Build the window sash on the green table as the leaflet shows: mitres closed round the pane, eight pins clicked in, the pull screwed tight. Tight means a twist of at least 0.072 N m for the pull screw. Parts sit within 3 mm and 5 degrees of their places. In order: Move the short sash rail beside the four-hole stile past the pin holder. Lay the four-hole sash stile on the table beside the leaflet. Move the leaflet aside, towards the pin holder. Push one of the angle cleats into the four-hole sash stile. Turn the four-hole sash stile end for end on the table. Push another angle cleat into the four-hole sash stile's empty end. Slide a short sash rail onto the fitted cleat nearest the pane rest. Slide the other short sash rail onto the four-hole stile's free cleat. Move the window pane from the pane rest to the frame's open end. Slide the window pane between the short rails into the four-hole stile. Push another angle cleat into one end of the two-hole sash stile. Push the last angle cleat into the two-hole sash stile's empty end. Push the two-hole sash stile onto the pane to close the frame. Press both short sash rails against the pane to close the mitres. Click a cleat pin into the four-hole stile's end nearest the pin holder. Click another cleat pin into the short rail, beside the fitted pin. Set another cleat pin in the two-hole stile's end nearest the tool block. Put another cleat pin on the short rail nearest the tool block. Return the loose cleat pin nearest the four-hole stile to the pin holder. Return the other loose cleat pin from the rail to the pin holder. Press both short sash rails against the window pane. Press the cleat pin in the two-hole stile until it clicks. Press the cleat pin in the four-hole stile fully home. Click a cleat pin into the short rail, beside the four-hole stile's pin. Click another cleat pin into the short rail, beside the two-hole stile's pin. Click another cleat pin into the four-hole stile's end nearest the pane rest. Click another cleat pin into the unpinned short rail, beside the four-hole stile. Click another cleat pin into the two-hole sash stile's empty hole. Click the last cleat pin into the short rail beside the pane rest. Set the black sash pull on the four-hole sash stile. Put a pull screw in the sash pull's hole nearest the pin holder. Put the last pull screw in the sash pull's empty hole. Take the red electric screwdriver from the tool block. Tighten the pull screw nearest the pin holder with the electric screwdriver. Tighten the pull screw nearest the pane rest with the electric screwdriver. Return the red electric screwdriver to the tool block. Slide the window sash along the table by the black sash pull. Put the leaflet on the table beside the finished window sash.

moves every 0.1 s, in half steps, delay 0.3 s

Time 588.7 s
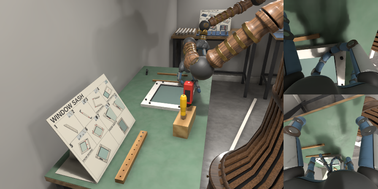C527 R603642647481594471521476405195t500391679i610500679m500610679r390500679e712533671 L572657584500600499595500530008t500514663i645500659m500487663r355500658e567588480

L500480498i497500502
L500472498r502500502
L502466498i499500501
L502476498t500499501i509500493m500501501r492500493
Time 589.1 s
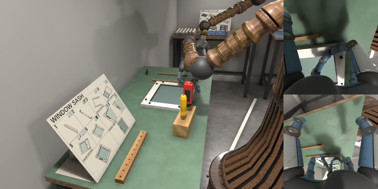C527 R603642647481594471521476405195t500391679i610500679m500610679r390500679e712533671 L573656584500600499595500530006t500513662i639500664m500488662r361500663e567588480

Lt500496501m500504501
hold
Lt500495500m500505500
Lt500499499i500501500m500502498r500500501
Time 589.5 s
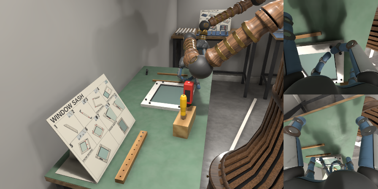C527 R603642647481594471521476405195t500391679i610500679m500610679r390500679e712533671 L572650584500600499595500530004t500512662i639500663m500488662r361500664e566587480

Lt500499499i498500502m500503498r503500503
Lt500498499i497500503r505500504
Lt500498499i496500503r506500505
L500494494t500499499
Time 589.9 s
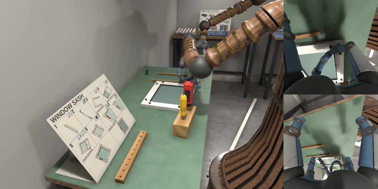C527 R603642647481594471521476405195t500391679i610500679m500610679r390500679e712533671 L572650584500600499595500530000t500508663i646500658m500491663r354500658e566587480

L491482481500504500500t500503499i501500499m500498499r500500501
L479474459500508500500t500508500i504500497m500493500r496500497
L464474432500514500500t500510500i505500496m500490500r494500495e478496441
L450476411500520500500m500491501e475494419
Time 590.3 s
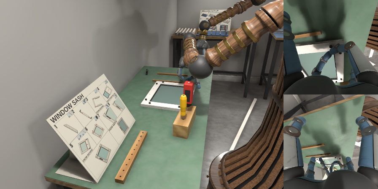C527 R603643647481594471521476405195t500391679i610500679m500610679r390500679e712533671 L572649583500600499595500530000t500508663i641500662m500492663r360500663e566587480

L442474399500522498500e476490409
L439474394498522498500e478486407
L439478392498522500500e480484405
L439482392498522500500e484480405
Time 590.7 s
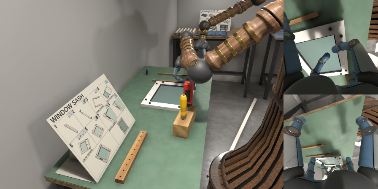C527 R603642647481594471521476405195t500391679i610500679m500610679r390500679e712533671 L563643568500600500598500518017t500518663i646500658m500482663r355500658e562586467

L437484392498522498500e490478406
L437488392498522498500e494474408
L437494392498522500500e498472410
L437496392498522500500e502470412
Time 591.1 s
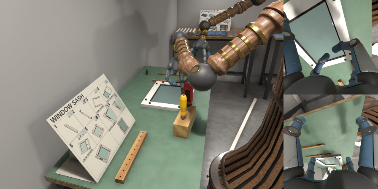C527 R603642647481594471521476405195t500391679i610500679m500610679r390500679e712533671 L549639544500600501600500501018t500519663i646500657m500481663r354500658e558584444

L437496390498522498500e507470415
L437498392498522498500e509468419
L439500392498522500500e511468423
L439502392500522500500e513466425
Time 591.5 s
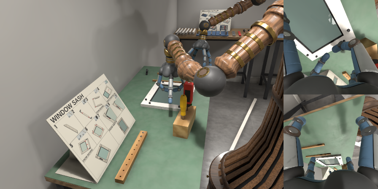C527 R603642647481594471521476405195t500391679i610500679m500610679r390500679e712533671 L535638521500600500599500483018t500519663i646500657m500481663r354500658e559578422

L439506392500522500500e518468431
L439508392500520500500e518468439
L437510392498520500500
L439514394498522500500
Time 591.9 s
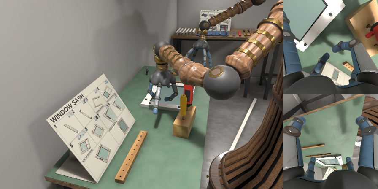C527 R603642647481594471521476405195t500391679i610500679m500610679r390500679e712533671 L521638497500600501594500466018t500519663i646500657m500481663r354500658e562571403

L439518396500522502500e517474457
L441520395500522502500e514472461
L444518399500520500500
L450516413500518500500
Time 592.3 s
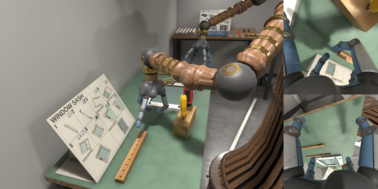C527 R603642647481594471521476405195t500391679i610500679m500610679r390500679e712533671 L507641474500600500587500450018t500519663i646500657m500481663r354500658e567565390

L464512434500514502500
L477508457500508502500
L491502481
L500500494
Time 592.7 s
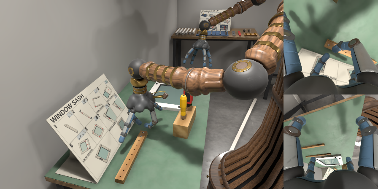C527 R603642647481594472521476405195t500391679i610500679m500610679r390500679e712533671 L495646453501600500578500437018t500519663i646500657m500481663r354500658e570560383

hold
hold
L502498500
hold
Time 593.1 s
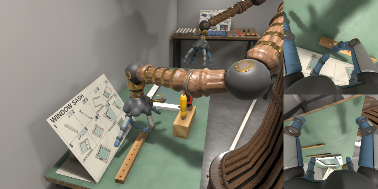C527 R603642647481594471521476405195t500391679i610500679m500610679r390500679e712533671 L492647449500600501577500436018t500519663i646500657m500481663r354500658e570560381

hold
L502498500
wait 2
R496478498500504498500t500501500i499500500m500499500r501500500
R486460501500510496500t500507500i493500500m500493500r506500500
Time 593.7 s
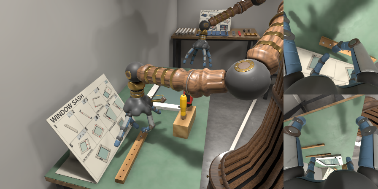C527 R603642647481594471521476405195t500391679i610500679m500610679r390500679e712533671 L493646450500600500577500436018t500519663i646500657m500481663r354500658e570560381

R462468504497526490500t500512500i488500500m500488500r512500500
R436484508497546484500t500511500i489500500m500489500r511500500
R417494511497560480500t500508500i489500500m500490500r510500500e405506526
R405498514497568478500t500505500i489500500m500490500r510500500e391506525 L500500500
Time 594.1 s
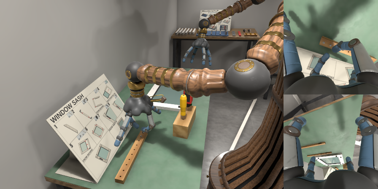C527 R602638647481594472517475405194t500393679i608500679m500607679r393500679e711531672 L493646450500600500577500436018t500519663i646500657m500481663r354500658e570560381

R401498514497570478500t500505500i489500500m500490500r510500500e387510519
R401498512499572478500t500506500i489500500m500490500r510500500e387512513
R403498512499574480500t500507500i489500500m500490500r510500500e388508507
R401498512501574482500t500508500i489500500m500490500r511500500
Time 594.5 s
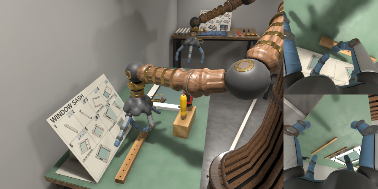C527 R584636650484596477472473408167t500406679i592500679m500593679r407500679e692532677 L492646450500600500577500436018t500519663i646500657m500481663r354500658e570560382

R401498514501574482500t500508500i489500500m500489500r511500500
R401498514503574484500t500508500i489500500m500489500r511500500
R401498514505574486500t500508500i488500500m500489500r511500500e387504481
R403498512505574488500t500509500i488500500m500489500r511500500e384502475
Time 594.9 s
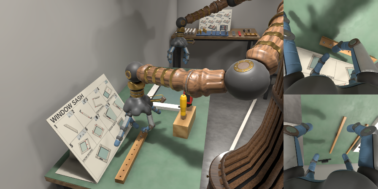C527 R562637654489598483423481439146t500414679i579500679m500580679r420500679e668534679 L492646450500600500577500436018t500519663i646500657m500481663r354500658e570560381

R403498512505574490500t500509500i488500500m500488500r512500500e388502469
R403498514505574490500t500510500i488500500m500488500r512500500e387502461
R401498514507574492500t500512500i487500500m500487500r513500500e387502453
R405498514507572492500t500512500i487500500m500487500r513500500e388504445
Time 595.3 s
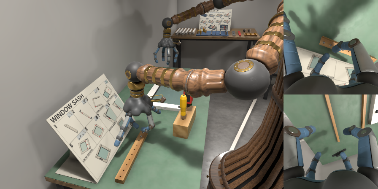C527 R539637658494599489401493492123t500425679i565500679m500567679r433500679e643535675 L492646450500600500577500436018t500519663i646500657m500481663r354500658e571560381

R417498511508564494500t500512500i487500500m500487500r513500500e398506442
R429498511508554498500t500513500i487500500m500487500r513500500e414504445
R448498509508540499500t500513499i487500499m500486499r513500499
R468496508506526500500t500513499i494500499m500487499r513500499
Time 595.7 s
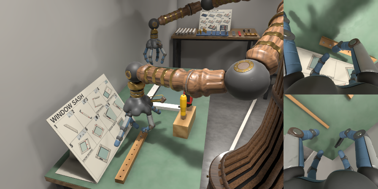C527 R517637661498600495412501547093t500439679i550500679m500552679r448500679e619536665 L492647450500600500577500436018t500519663i646500657m500481663r354500658e571560381

R486496505504514500500t500512500i494500500m500494500r506500500
Rt500511500i496500500m500496500r505500500
Rt500501500i496500499m500495499r504500499
Rt500510495i482500492m500481492r519500492
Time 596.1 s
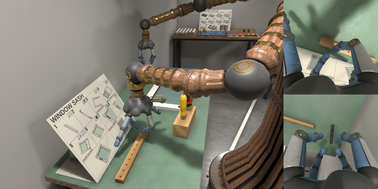C527 R504637663501600499432501573061t500455678i536500679m500536679r464500679e605536656 L492647450500600500577500436018t500519663i646500657m500481663r354500658e571559381

Rt500504500i499500500m500499500r501500500
Rt500507498i492500497m500493497r508500497
Rt500496503i508500504m500509504r491500504
Rt500498501i503500501m500504501r496500501
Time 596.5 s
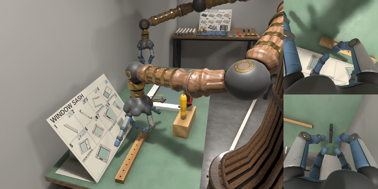C527 R504637663500600500433500574043t500464678i529500677m500527677r472500677e604536655 L493646450500600500577500436018t500519663i646500657m500481663r354500658e571559381

R504498502t500499502i507500503m500507503r493500503
hold
hold
Rm500501500
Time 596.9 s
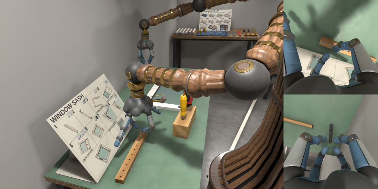C527 R504637663500600500433500574041t500467678i528500677m500528678r472500678e604536655 L492647450500600500577500436018t500519663i646500657m500481663r354500658e571559381

Rr499500500
hold
R502510500500502502500
R504534500500504502500
R504556500500504500500
R502570500500504500500
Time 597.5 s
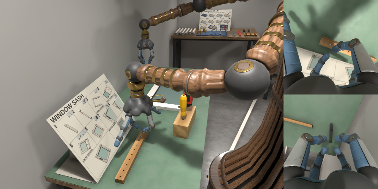C527 R504637663500600500433500574044t500468679i532500679m500531679r469500679e604536655 L492647450500600500577500436018t500519663i646500657m500481663r354500658e571559381

R502564498e478536467
R504548498
R502526500
hold
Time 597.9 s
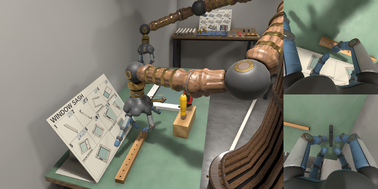C527 R504648664500600499435500576044t500468679i532500679m500532679r468500679e603543651 L492646450500600500577500436018t500519663i646500657m500481663r354500658e571559381

R504498500
hold
hold
Rt500505500i495500500m500495500r505500500
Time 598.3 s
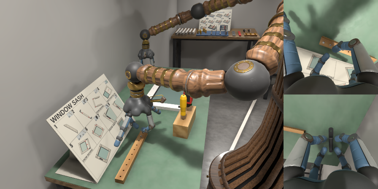C527 R504656664500600500435500576044t500468679i532500679m500532679r468500679e601547649 L492647450500600500577500436018t500519663i646500657m500481663r354500658e571560381

hold
Rt500505500i495500500m500495500r505500500
Rt500505500i494500500m500495500r506500500
Rt500505500i495500500m500495500r506500500
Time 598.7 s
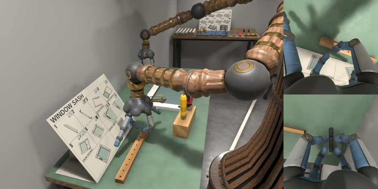C527 R504656664500600500435500576039t500471679i530500679m500530679r470500679e601547649 L492647450500600500577500436018t500519663i646500657m500481663r354500658e571560381

Rt500505500i494500500m500495500r506500500
Rt500505500i494500500m500495500r506500500
Rt500505500i494500500m500495500r506500500
Rt500501499i499500499m500494499r507500499
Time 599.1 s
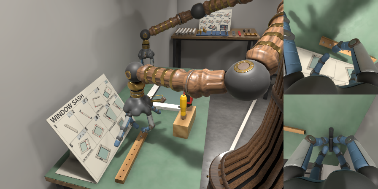C527 R504656664500600500435500576027t500477679i524500679m500524679r477500679e601547649 L492647450500600500577500436018t500519663i646500657m500481663r354500658e571560381

Rt500503498i494500497m500495497r505500497
Rt500507496i489499494m500490494r510501494
Rt500511494i484499491m499486491r514502491
R502486498
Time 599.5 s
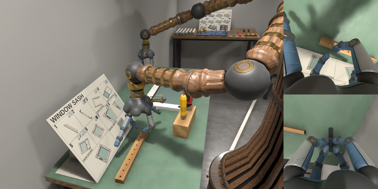C527 R504656664500600500435500576021t500480679i521500680m501520680r481499680e601547649 L492647450500600500577500436018t500519663i646500657m500481663r354500658e571560381

R502466498m497488493
R503446492500502500500t500507496i486495493m495490495r511504494
R506432476r510505494e509460519
R509442445500504500500i487494493
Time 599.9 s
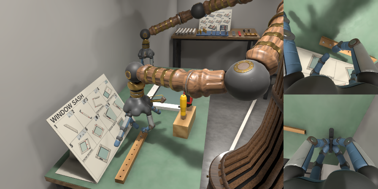C527 R504654663500600500435500576014t500483677i518503678m503517676r485497677e602546649 L492647450500600500577500436018t500519663i646500657m500481663r354500658e571560381

R512470407500508500500
R515494383498508498500i487493492m495490495r510506494e494500494
R514500377498508498500e483502487
R514500377500510500500i487492492m494490495r510507494e483506485
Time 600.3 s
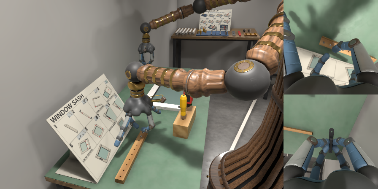C527 R505642655499600501438499578014t500483677i518503678m502517677r484497677e605539655 L493646450500600500577500436018t500519663i646500657m500481663r354500658e571560381

R516500377500510500500e479508481
R516500377498508498500i487491493r511508494e474508476
R516498379498508498500e468510470
R514500379498508500500e466512466
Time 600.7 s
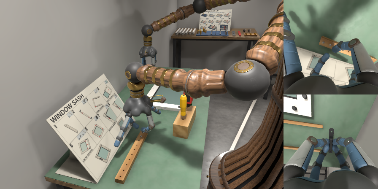C527 R508642628499600501443499582014t500483677i517502678m502517677r484497677e605538655 L492647450500600500577500436018t500519663i646500657m500481663r354500658e571560381

R514500379498508500500t501507496i486490492m493490495r510509494e464512462
R516500379498510498500e461514458
R516498379498510500500e459514454
R515498383498508500500e459516450
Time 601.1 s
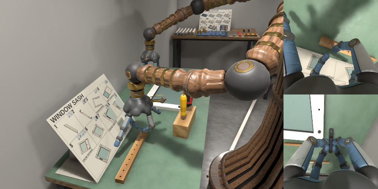C527 R511642600499600501449499586014t500483677i518502678m502517677r484497677e599539650 L492647450500600500577500436018t500519663i646500657m500481663r354500658e571560381

R513500391498508500500t501508496m492491495r510510494e459516447
R513512415500506500500
R509528451
R505528482
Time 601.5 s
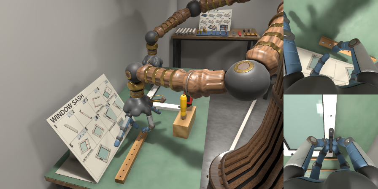C527 R514642574500600500455500589014t500483677i518502678m502517677r484498677e591542641 L492647449500600500577500436018t500519663i646500657m500481663r354500658e571560381

R504512498
hold
R502498502t501508496m491490495
hold
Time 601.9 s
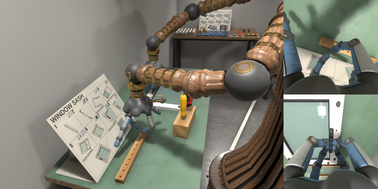C527 R515647564500600500457500590014t500483677i518502678m502517677r484498677e587546634 L492647449500600501577500436018t500519663i646500657m500481663r354500658e571560381

Rt501508496m490490495
Rt501508496
Rt501508495r511510494
Rt501508495
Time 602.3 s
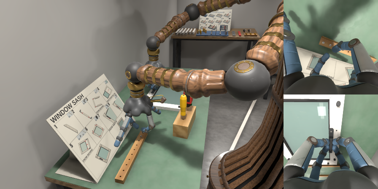C527 R515648564500600500457500590014t500483677i518502678m502517677r484498677e587546634 L492647449500600500577500436018t500519663i646500657m500481663r354500658e571560381

R504498502500502500500t501508495
Rt501508496
Rt502508496
R494500504500498500500t502508496
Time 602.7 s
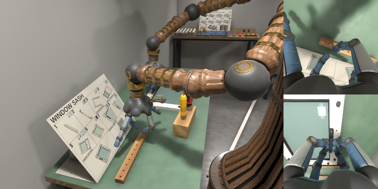C527 R515648564500600500457500590014t500483677i517502678m502517677r484498677e587546634 L492647449500600501577500436018t500519663i646500657m500481663r354500658e571560381

R485504511500496500500t502508496i487490493
R481508513500496500500t502508496
R485510511500496502500t502508496
R492510506t502508495e493502490
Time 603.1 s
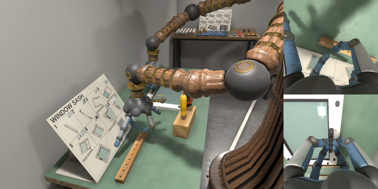C527 R514648565500600500457500590014t500483677i517502678m502517677r484498677e587546634 L492647449500600501577500436018t500519663i646500657m500481663r354500658e571560381

R498510504t502508495e496502492
R502506502t502508495
Rt502508496
Rt502508496
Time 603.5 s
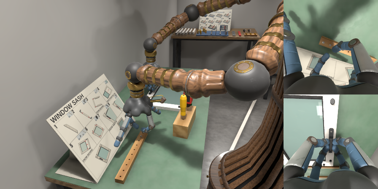C527 R510650566500600500455500589014t500483677i517502678m502517677r484498677e586547632 L492647449500600500577500436018t500519663i646500657m500481663r354500658e571560381

Rt502508496
Rt502508496
Rt502508496
Rt502508495
Rt502508495
Rt502508495
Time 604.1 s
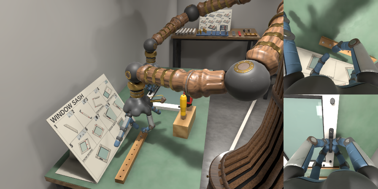C527 R510651566499600500455499589014t500483677i517502678m502517677r484498677e586547632 L492647449500600501577500436018t500519663i646500657m500481663r354500658e571560381

Rt502508496
R502496500t502508496
R500494500t502508496
Rt502508496
R502498500t502508496
R502502500t502508495
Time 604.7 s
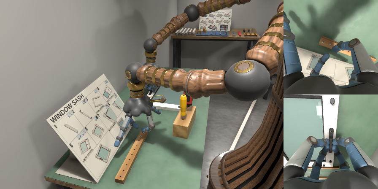C527 R510651566499600500455499589014t500483677i517502678m502517677r484498677e586547632 L492647449500600501577500436018t500519663i646500657m500481663r354500658e571560381

Rt502508495
Rt502508495
Rt502508496
Rt502508496
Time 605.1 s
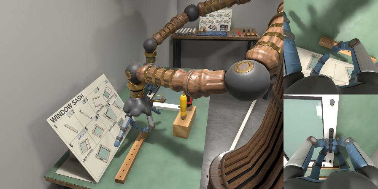C527 R510651566499600500455499589014t500483677i517502678m502517677r484498677e585547631 L492647449500600501577500436018t500519663i646500657m500481663r354500658e571560381

Rt502508496
Rt502508496
Rt502508496
Rt502508496
Rt502508495
Rt501504498i493496496m496495497r506504497
Rt500499500i499500500m500499500r501500500
Ri501500500m500501500r499500500
Rt500498500i502499500m499502500r498501500
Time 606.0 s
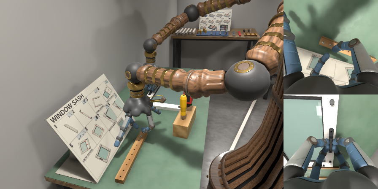C527 R510651566499600500455499589014t500483677i518502678m502517677r484498677e585547631 L492647449500600501577500436018t500519663i646500657m500481663r354500658e571560381

Rt500498500m499502500r497501500
Rt500497500i503499500m499503500r497501500
Rt500490500i510498500m498510500r489502500
Rt500488501i512498500m498512501r488503501
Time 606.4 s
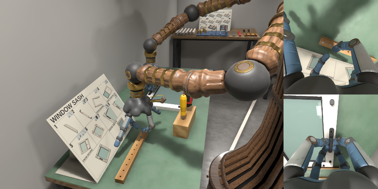C527 R510651566499600500455499589018t500481678i520503678m502518678r482496678e585547631 L492647449500600501577500436018t500519663i646500657m500481663r354500658e571560381

Rt500492501i509498501
Rt500497501
hold
hold
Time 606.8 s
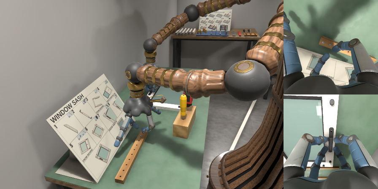C527 R510651566499600500455499589039t500470678i529501678m500528678r472499678e585547631 L492647449500600501577500436018t500519663i646500657m500481663r354500658e571560381

Rr499500500
hold
R502494502
R504484502
R504474502
R502464502
R502460500e492480501
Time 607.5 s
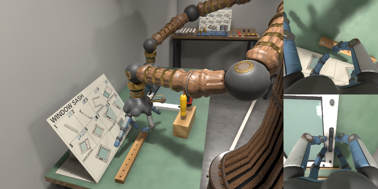C527 R510651566499600500455499589043t500469679i531500679m500531679r468500679e585547632 L492647449500600501577500436018t500519663i646500657m500481663r354500658e571560381

R502460500e492474502
R504468500
R502484502
hold
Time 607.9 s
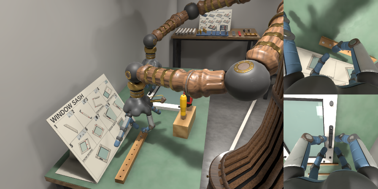C527 R510644566499600500455499589043t500469679i531500679m500531679r468500679e585544633 L492647449500600501577500436018t500519663i646500657m500481663r354500658e571560381

hold
hold
R504516500498498498500t500505500i495500500m500495500r505500500
R504534498
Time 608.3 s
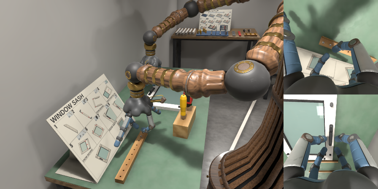C527 R510640566499600500455499589043t500469679i531500679m500531679r468500679e585541634 L492647449500600501577500436018t500519663i646500657m500481663r354500658e571560381

R504538498t500501500i498500500m500499500r501500500
R502534500t500504498i493500497m500494498r506500498
R502530502t500501500i499500500m500499500r501500500
R504522502
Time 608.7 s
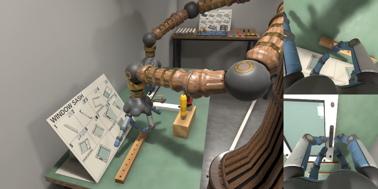C527 R510644566501600499454501589036t500472679i528500679m500528679r471500679e585544633 L492647449500600501577500436018t500519663i646500657m500481663r354500658e571560381

R504510502t500499501i502500501
hold
hold
Rt500503500i497500500m500498500r502500500
